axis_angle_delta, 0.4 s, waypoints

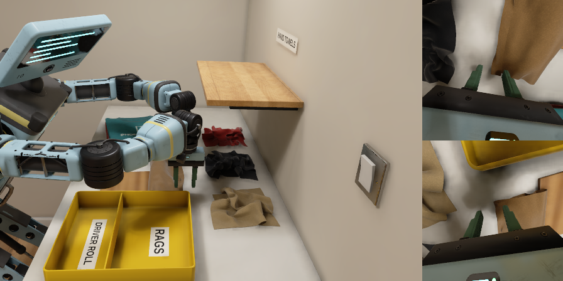R 624 -116 39, -1 1 -100, -100 0 1, 44. L 620 96 38, 0 0 -100, -100 0 0, 44. Base. Camera 562 -1191 661, 12 91 -40, 99 -11 5

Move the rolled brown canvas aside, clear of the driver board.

right position: -4.5 -0.6 1.8; gripper: 6.8
left position: -4.5 0.3 1.8; rotation: -0.70 0.71 -0.06 0.4; gripper: 6.6
base: 0.0 0.0 0.0
